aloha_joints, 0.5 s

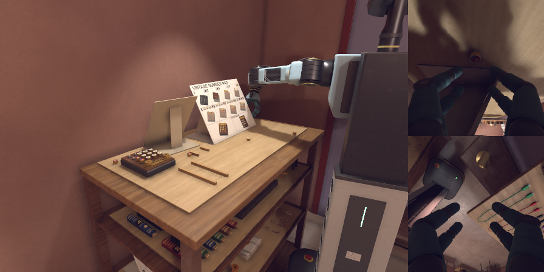R joints 122 59 -108 118 -69 99 -69, 381 -238 218, -12 -9 -99, 58 -81 0, 49, tips 19 -32 131, 19 32 131, -19 32 131, -19 -32 131. L joints 72 68 -78 61 -101 108 -108, 393 562 65, -45 8 -89, -17 -99 0, 41, tips 19 28 131, 19 -28 131, -19 -29 131, -19 29 131. Torso joints 744. Base. Camera -1029 214 418, 86 39 -33, 42 -91 0
[1.254, 1.183, -1.369, 1.065, -1.768, 1.880, -1.878, 0.36, 0.019, 0.028, 0.131, 0.019, -0.028, 0.131, -0.019, -0.029, 0.131, -0.019, 0.029, 0.131, 2.128, 1.028, -1.886, 2.055, -1.196, 1.733, -1.200, 0.43, 0.019, -0.032, 0.131, 0.019, 0.032, 0.131, -0.019, 0.032, 0.131, -0.019, -0.032, 0.131, 0.744, 0.000, 0.000, 0.000]

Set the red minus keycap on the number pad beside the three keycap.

[1.207, 1.162, -1.384, 1.035, -1.773, 1.813, -1.909, 0.26, 0.019, 0.021, 0.131, 0.019, -0.022, 0.131, -0.019, -0.022, 0.131, -0.019, 0.022, 0.131, 2.128, 1.028, -1.886, 2.054, -1.196, 1.733, -1.200, 0.43, 0.019, -0.032, 0.131, 0.019, 0.032, 0.131, -0.019, 0.032, 0.131, -0.019, -0.032, 0.131, 0.744, 0.000, 0.000, 0.000]
